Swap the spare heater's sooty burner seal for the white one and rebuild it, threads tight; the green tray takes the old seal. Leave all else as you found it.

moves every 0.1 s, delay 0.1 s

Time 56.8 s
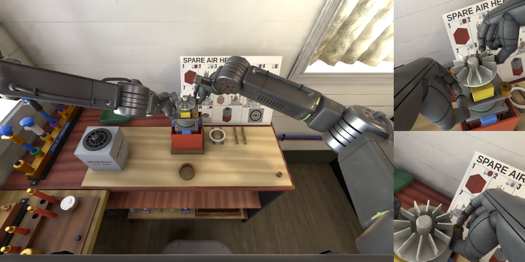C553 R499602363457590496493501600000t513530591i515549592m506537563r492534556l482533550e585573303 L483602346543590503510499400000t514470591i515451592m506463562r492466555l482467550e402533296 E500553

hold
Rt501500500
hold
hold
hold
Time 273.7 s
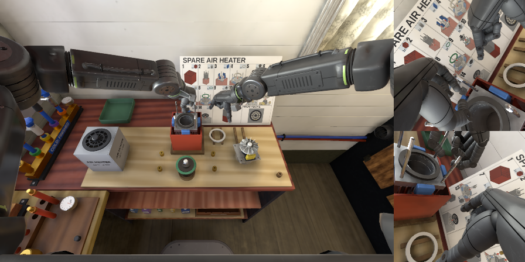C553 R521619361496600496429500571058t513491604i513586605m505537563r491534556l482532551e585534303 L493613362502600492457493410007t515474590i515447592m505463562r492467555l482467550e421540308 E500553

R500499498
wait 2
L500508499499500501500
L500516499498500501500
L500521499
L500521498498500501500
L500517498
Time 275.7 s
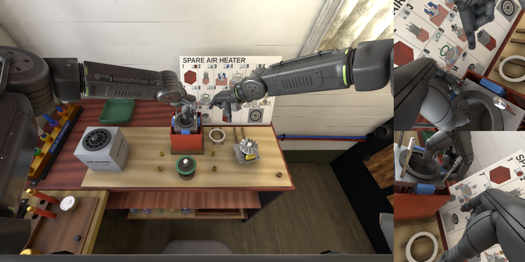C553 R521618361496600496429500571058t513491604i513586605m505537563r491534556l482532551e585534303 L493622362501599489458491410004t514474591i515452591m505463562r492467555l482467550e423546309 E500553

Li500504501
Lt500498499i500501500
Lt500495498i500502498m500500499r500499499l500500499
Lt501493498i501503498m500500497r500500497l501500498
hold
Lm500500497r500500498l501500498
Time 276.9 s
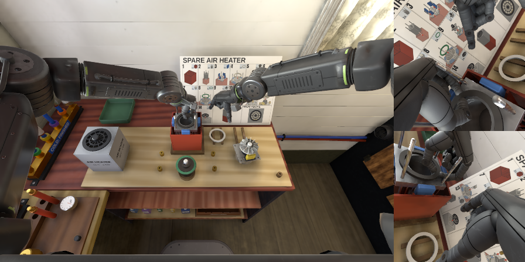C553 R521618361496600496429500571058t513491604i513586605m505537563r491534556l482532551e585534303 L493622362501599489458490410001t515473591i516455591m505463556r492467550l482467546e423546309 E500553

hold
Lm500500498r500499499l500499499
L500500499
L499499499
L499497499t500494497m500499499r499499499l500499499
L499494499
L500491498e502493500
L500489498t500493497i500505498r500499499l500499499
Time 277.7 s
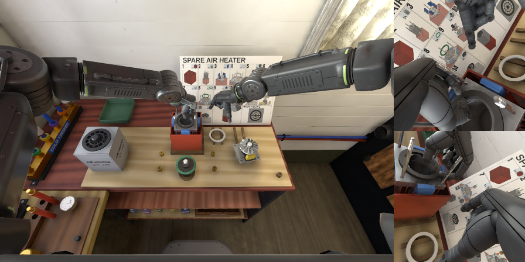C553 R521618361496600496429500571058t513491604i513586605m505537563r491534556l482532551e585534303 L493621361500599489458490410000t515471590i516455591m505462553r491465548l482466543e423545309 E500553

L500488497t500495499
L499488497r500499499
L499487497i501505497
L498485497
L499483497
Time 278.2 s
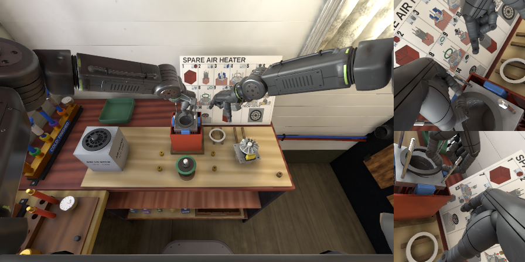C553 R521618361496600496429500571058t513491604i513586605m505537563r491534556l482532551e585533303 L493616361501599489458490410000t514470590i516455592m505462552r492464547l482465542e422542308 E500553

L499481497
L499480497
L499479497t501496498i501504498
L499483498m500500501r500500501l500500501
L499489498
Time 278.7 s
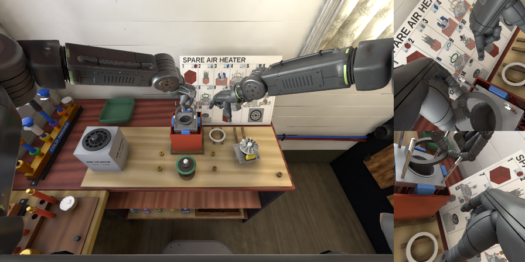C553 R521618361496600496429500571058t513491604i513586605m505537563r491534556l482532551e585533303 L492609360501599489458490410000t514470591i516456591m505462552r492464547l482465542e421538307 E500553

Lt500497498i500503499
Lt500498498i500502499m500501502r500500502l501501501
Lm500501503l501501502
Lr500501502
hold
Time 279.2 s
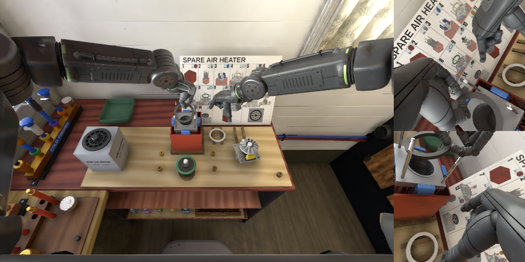C553 R521618361496600496429500571058t513491604i513586605m505537563r491534556l482532551e585533303 L492607360501599489458490410000t514471590i516456591m505463555r492464549l482466544e420537307 E500553

hold
hold
L501500498
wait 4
R500502496 L500484499e502491499
R500504493e501504501 L500469500e500484496
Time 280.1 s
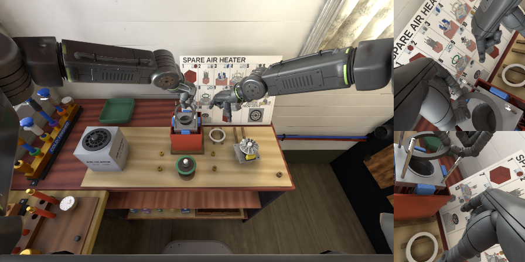C553 R521618361496600496429500571058t513491604i513586605m505537563r491534556l482532551e585533303 L493607360500599489458490410000t514471590i516456591m505463556r492465550l482466545e420537307 E500553

R500507490e502505500 L492455502501498500500e493478492
R500508489e502506500 L480452504501495500500e487479489
R499510488e501505501 L462466508501489500500e478486486
R499511487e501505501 L445484512502485500500e470495484
R499512486e502506501 L434499515502482500500e467502483
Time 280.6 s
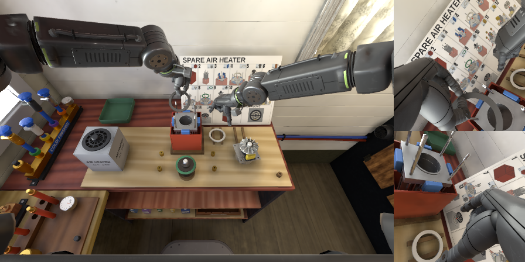C553 R521621358496600497429500571058t513491604i513586605m505537563r491534556l482532551e585534303 L487593362501599490462491408000t514471590i516456591m505463556r492465550l482466545e416530303 E500553

R499512486e503507500 L429506516503481500500e466506482
R499512486e505510500 L429509516503480500500e469508482
R499511485e507512499 L429509516503480500500e472509483
R500510486e509515498 L429509516503480500500e474511484
R500510487e509516498 L429509516503480500500e477510485
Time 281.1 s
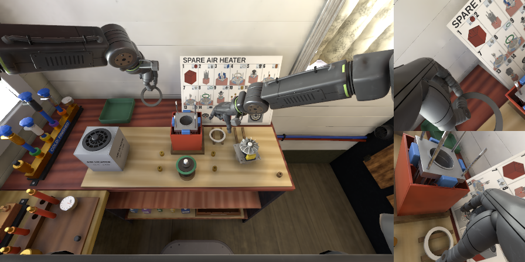C553 R521626353497600497429500571058t513491604i513586605m505537563r491534556l482532551e587537303 L461594369504600494487495401000t514471590i516456591m505463556r492465550l482466545e403531296 E500553

R500510488e510517498 L429510515503480500500e480509485
R500510489e508517498 L430510515503480500500
R500509489e509518497 L431513515503480501500
R500508490e508516497 L434518515503482501500t501496498
R501508490 L442532513503487501500
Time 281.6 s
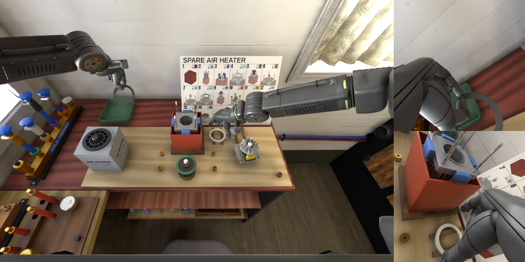C553 R521630349497600497429500571058t513491604i513586605m505537563r491534556l482532551e592544301 L432599376506600499515498401000t514471590i516456591m505463556r492465550l482466545e394535290 E500553

R501507491 L452545511t501495498i500503499m500500499r500499499e496529502
R500506492 L461555509501497500500t501495497l500500499e499536505
R500506492 L466559507t501494497m500499498r500499498e502539507
R501506493 L472556506i501504498l500500498e505535510
R501505493 L476551505m500499498e509530509
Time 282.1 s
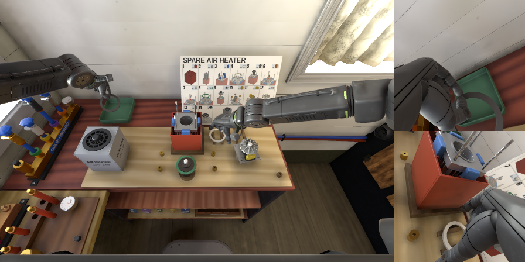C553 R521633346497600496429500571058t513491604i513586605m505537563r491534556l482532551e594548300 L412616381506600502526500404000t514471590i516456591m505463555r492464549l482466544e392546290 E500553

R501504494 L480543504
R500504494 L484536503
R500504494 L487529503
R500503495 L490522502
R501502496 L494514501t501496498i500502499l500499500
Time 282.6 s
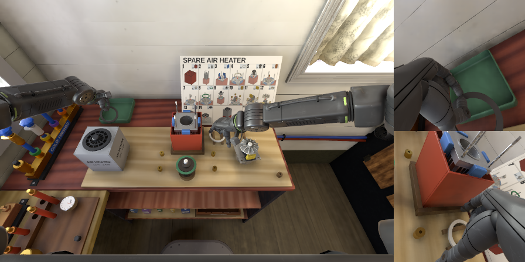C553 R521635344497600497429500571058t513491604i513586605m505537563r491534556l482532551e595551300 L403634383506600502526500404000t515471590i516456591m505462553r492464548l482466543e395556293 E500553

Lt501497498i500501499m500501502r500500501l500500501
R501500498 Lm500501503r500501502l500500502
Li500501500
Lm500500502l501501502
hold
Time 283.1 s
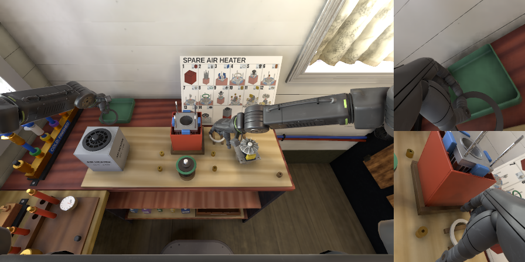C553 R521636343497600496429500571058t513491604i513586605m505537563r491534556l482532551e596551299 L401637384506600502526500404000t515470590i516455591m505463555r492465549l482466545e396559294 E500553

hold
hold
R501500499 L502498498
hold
hold
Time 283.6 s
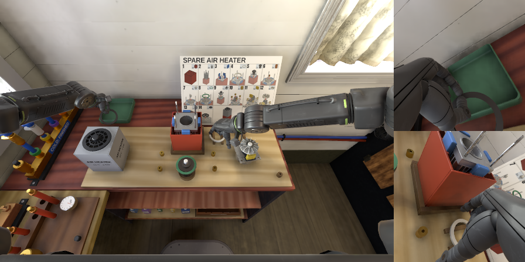C553 R522636343497600496429500571058t513491604i513586605m505537563r491534556l482532551e596551299 L402637384506600502526500404000t515470590i516455592m505463556r492465550l482466546e396559294 E500553

hold
B501500500
Li500503499 B508500500
B519500500
Lt500496499 B530500500
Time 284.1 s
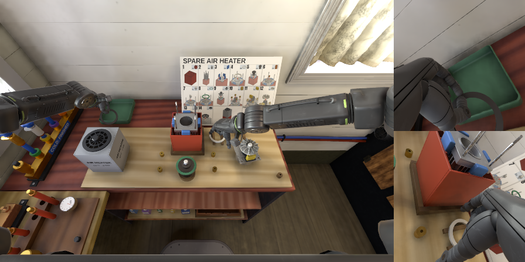C552 R522635344497600497429500571058t513491604i513586605m505537563r491534556l482532551e596552300 L402637385505600502526501404000t515470590i516455592m505463556r492465550l482466546e396559294 E500553

B536500500
Li501503498l500499499 B534500500
B524500500
B511500500
hold
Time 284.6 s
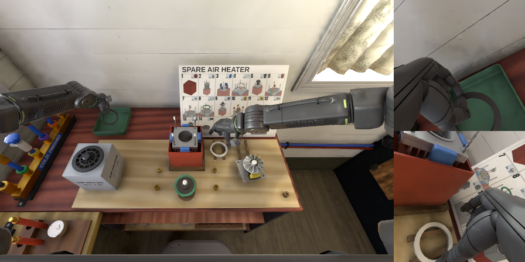C553 R522636342497600496429501571058t513491604i513586605m505537563r491534556l482532551e596551296 L402638382505600501526500404000t515470591i516456592m505463556r492465550l482466545e396559290 E500553

Lm500500499
hold
Lt501496497
Lr500499499
Lt501495497
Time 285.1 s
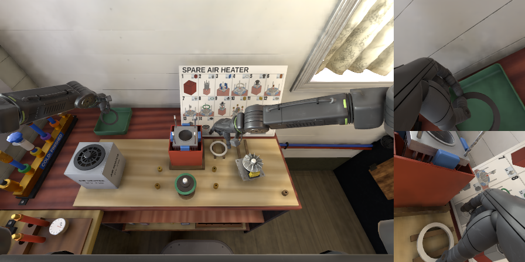C553 R522636344497600496429500571058t513491604i513586605m505537563r491534556l482532551e596551299 L402637384506600502526500404000t515470591i516456592m505463555r492465550l482466545e396559294 E500553

Li500503499
Lm500500499
Ll500500499
Li501504498
Lr500500499
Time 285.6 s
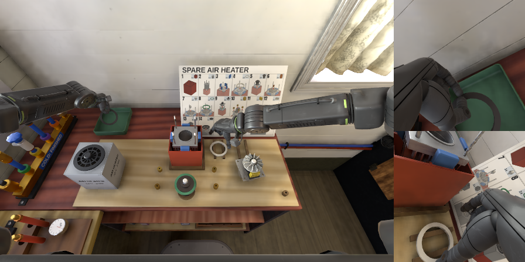C553 R522636344497600496429500571058t513491604i513586605m505537563r491534556l482532551e596551299 L402637384505600502526500404000t515470591i516456592m505463555r492464549l482466544e396559294 E500553

hold
hold
R501507498 L501508496500499500500t501494497m500499499
R502515498 L501519495500498500500
R503522497 L501528495500497500500r499500499
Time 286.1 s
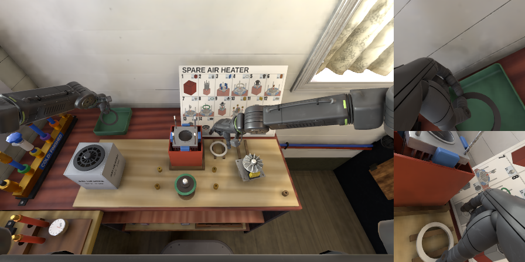C553 R522637343497600496429500571058t513491604i513586605m505537563r491534556l482532551e596552299 L402639384505600502527500404000t515470591i517456592m505462554r492464548l482466544e396559294 E500553

R503524498 L500530497l500499499
R502523498 L499529502500498501500
R501522498 L497527506
R501518498 L498524508
R501515498 L498522506
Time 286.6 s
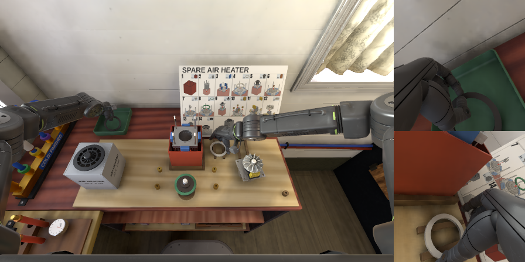C553 R522646343497600496429500571058t513491604i513586605m505537563r491534556l482532551e595559299 L401650384505600502530500404000t515470590i516455593m505462554r491464547l482465543e401567296 E500553

R500511498 L499517504
R500509499 L499513502
R500506499 L500508500t500497499i500507495m500500499r500499499
hold
hold
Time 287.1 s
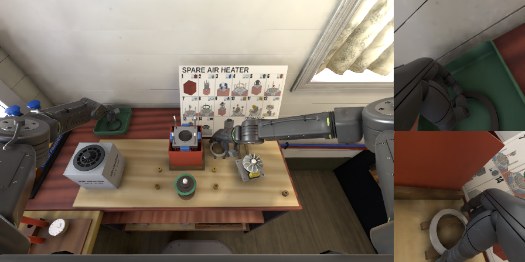C553 R522651343497600496429500571058t513491604i513586605m505537563r491534556l482532551e594563299 L400657386505600502530500405000t515469589i515454593m505462553r491464547l482465543e408575298 E500553

hold
hold
Rt500508501i500495501 Lt500499500i501504497
Lt500500501i500501500
Ri500496500 Lt500501500i500499500
Rt500504500i500501499 L501498498t500502500i500498500
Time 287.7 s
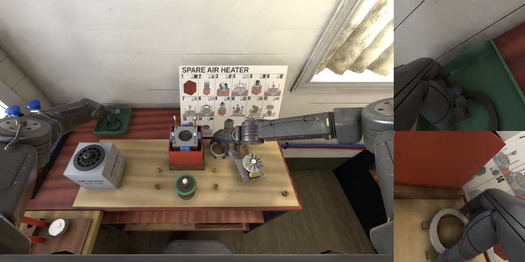C553 R522651343496600496429500571048t513497605i513579607m505537563r491534556l482532551e594563299 L400657386505600502530500405000t515469589i515454593m505462553r491464547l481465543e408575298 E500553

Ri500503499 Lt500503500i499497500
Rt500508501i500498500m500500498r500500498l500500498 Lt500505500i499494499m500500502r500501501l500501501
Rt500512501i500493501m500500497l501500498 Lt500510502i499489499m500501505l500500502
Rr500500497 Lt499508502i499491499m500500505r500502505l500501503
Rt500512501i500492501m500500497l501501498 Lt499504501m500500505r500501503l501502505
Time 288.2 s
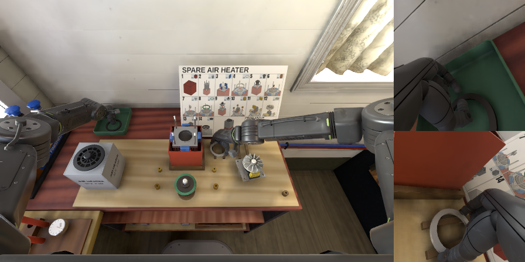C553 R522651343496600496429500571045t513499605i513578607m505537560r491533554l482533549e594563299 L400657386505600502530500404010t515477590i514445592m505463556r491465548l481465544e408575298 E500553

Rm500500497r500500498 Li500499499m500500505r500501506
Rr500500498l501500498 Lm500501504l500500502
Ri500493501m500500497r500500498l500500498 Lm500501503r500500504l500500501
Ll500500501
Rt501512501m500500498r500500498l500500498 Lr500500501
Rm500500498r500500498
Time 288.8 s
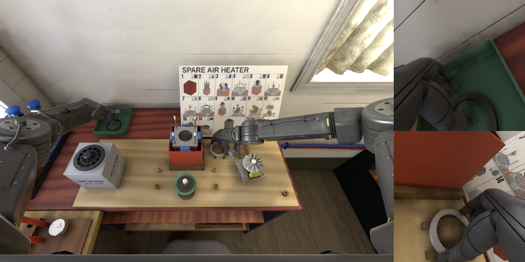C553 R522651343496600497429500571045t513499605i513577607m505537556r492533551l482533546e594563299 L400657386505600502530500405013t514479590i514442591m505464562r491466555l482467549e408575298 E500553

Ll501500501
Rm500500498r500501498l500501498 L501498498
L501496498
R501499499 L501492498
R500497499 L501488498
R500493498 L501483498
R500489498m500501500r500501499l500501500 L501476498e490480499
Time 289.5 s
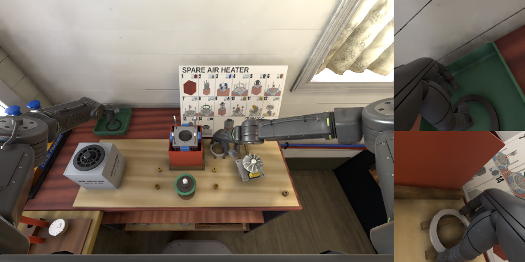C553 R523651343496600496429500571045t513499605i513577607m505537553r492534548l482534543e595563299 L400655386505600502530500405013t514479590i514442591m505464562r491466555l482467550e407574298 E500553

R500483498 L501469498e487476498
R501477499 L502464497e486472498
R501471499 L501462497
R501465499e502471501 L501461498
R500462499 L501467498
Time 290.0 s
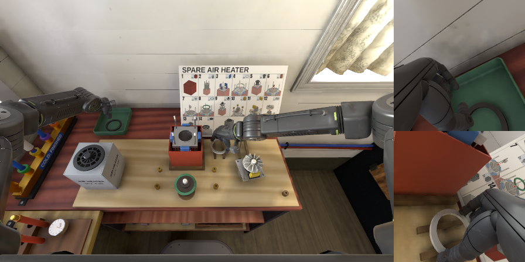C553 R523644343497600496429500571046t513499605i513577607m505538553r492535547l482535543e596558299 L400644386505600502530501405013t514479590i514442591m505464562r491466555l482467550e401564297 E500553

R500461499 L501478498
R500468498
R500479498
hold
hold
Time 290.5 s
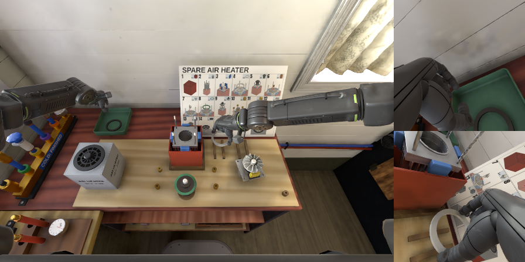C553 R523630343497600497429500571046t513499605i513577607m505538553r492535547l482535543e598548298 L401636386505600502530500405013t514479590i514442591m505464562r491466555l482467550e398559295 E500553

hold
hold
B495500500
B483500500
B468500500
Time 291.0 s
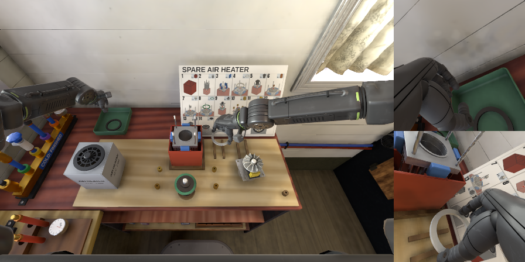C553 R522630342497600496429500571046t513499605i513577607m505538553r492535547l482535543e598547297 L400636386505600501530500405013t514479590i514442591m505464562r491466555l482467550e398559295 E500553

B460500500
B462500500
B475500500
hold
hold
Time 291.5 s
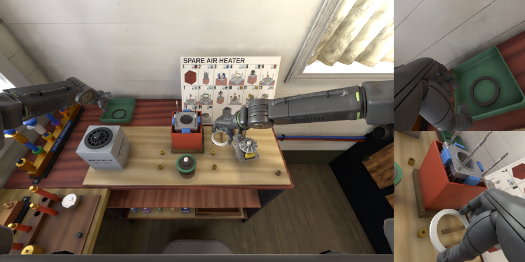C552 R522629345496600498429499571046t513499605i513577607m505538553r492535547l482535543e598547302 L400634388505600503530501405013t514479590i514442591m505464562r491466555l482467550e398559300 E500553

hold
hold
hold
hold
hold
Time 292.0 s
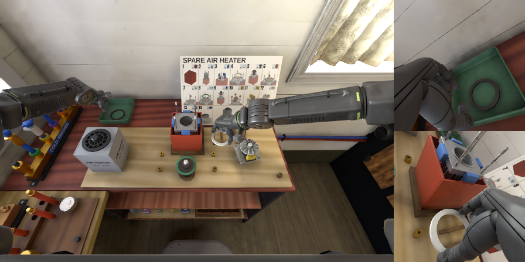C553 R522629342497600497429500571046t513499605i513577607m505538553r492535547l482535543e598547298 L400635386505600502530500405013t514479590i514442591m505464562r491466555l482467550e398558295 E500553

hold
hold
hold
hold
hold
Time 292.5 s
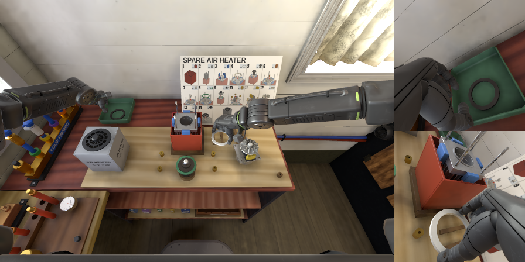C553 R522630343497600496429500571046t513499605i513577607m505538553r492535547l482535543e598547298 L400636386505600502530500405013t514479590i514442591m505464562r491466555l482467550e398559295 E500553

hold
R499492502500499500500e500498500 L501485499
R497485504e501496499 L501469499
R496475507500498500500 L501450498
R495469508500497500500 L501438498
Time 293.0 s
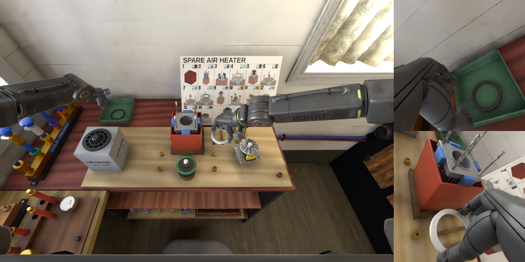C553 R522627344497600496429500570046t513499605i513577607m505538553r492535547l482535543e598546297 L400630386505600502530500405013t514479590i514442591m505464562r491466555l482467550e397556294 E500553

R494463510500496500500 L501430498e490468489
R493460512500496500500 L504430496e492467490
R492459513500496500500 L515441486500503499500
R492458513500496500500 L528456473500506498500
R491458512500495501500 L541475461500510497500
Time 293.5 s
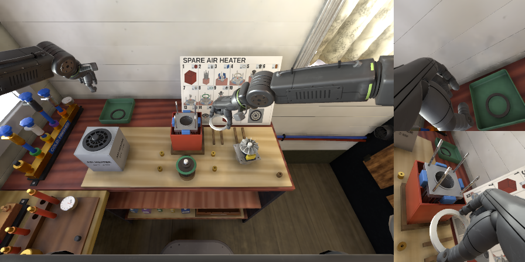C553 R519612349497600496425500567046t513499605i513577607m505538553r492535547l482535543e596538298 L403605384505600502529501404013t514479590i514442591m505464562r491466555l482467550e392544289 E500553

R489458512500495501500 L548489454500511496500
R482463511500494501500 L552499451499512496500
R475470509500492501500 L553503450499512496500
R467481506501491501500 L554504450499512495500e489499483
R463490502501491501500e472502516 L554504449500512495500
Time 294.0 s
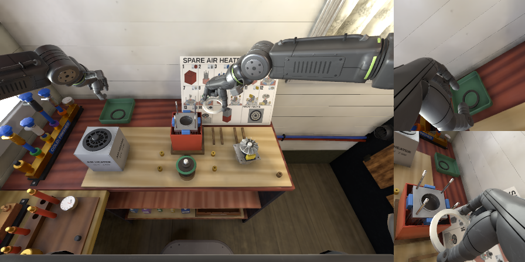C553 R512597354496600495420500560046t513499605i513577607m505538553r492535547l482535543e592534299 L422601367509600501514500401013t514479590i514442591m505464562r491466555l482467550e384541279 E500553

R463496500501491501500e470502516 L555504449500513495500
R465499499500492501500 L554504449499513495500
R468500498500492501500 L553504450499512495500
R471500499501493501500 L551504452499511496500
R474500499501494501500 L547504456499511496500
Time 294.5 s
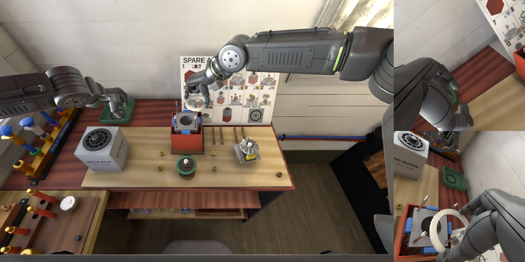C553 R498596354496600495413499550046t513499605i513577607m505538553r492535547l482535543e582535305 L443603347515599500497500400013t514479590i514442591m505464562r491466555l482467550e381542274 E500553

R478502499501495501500 L543503460499510496500
R483505498500496501500 L537503466499509496500
R490509499 L531502471500507497500
R495511499 L525502477500505498500
R499511499 L520501482500504498500
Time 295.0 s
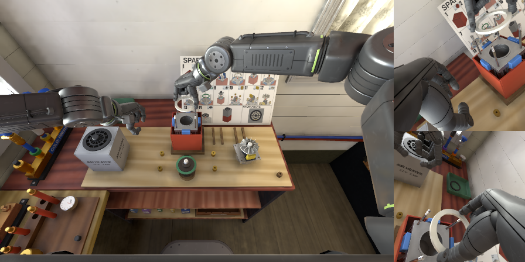C553 R490598354496600495410498544046t513499605i513577607m505538553r492535547l482535543e575538308 L458604333519598497485500401013t514479590i514442591m505464562r491466555l482467550e381543275 E500553

L513501488
hold
R501501498 L503499497500501500500
hold
L501499499
hold
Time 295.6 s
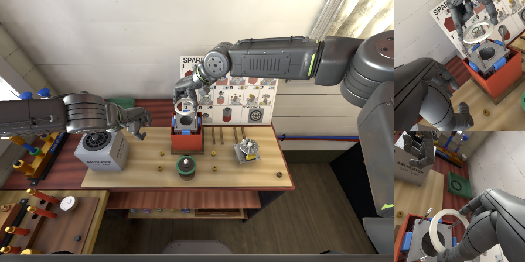C553 R490600354495600495410498544046t513499605i513577607m505538553r492535547l482535543e575540309 L462604329520598496482500402013t514479590i514442591m505464562r491466555l482467550e382544276 E500553

hold
hold
Rt499513501i500494501r500501500 L501500499
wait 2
Rt501511501i500492501 Lt501501501i500499502m500500501
Lt501506507i500492509m500499510
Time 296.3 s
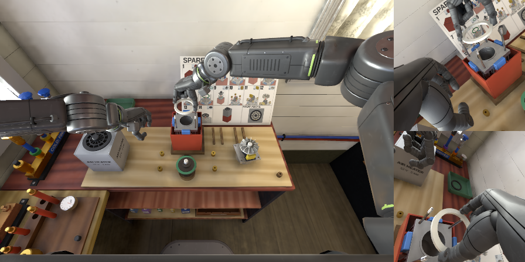C553 R490601354495600495410498544045t512501605i513579607m505538553r492536547l482535543e575540309 L462604329520598496482500402013t514479590i514442591m505464562r491466555l482467550e382544276 E500553

Lt500517513i501481513m499491527
Lt499526512i503474510m499467539
Lt500526506i505478504m500450532
Rt500509500i500490501 Lt499517501i505488500m501459516
Li503495499m501475502
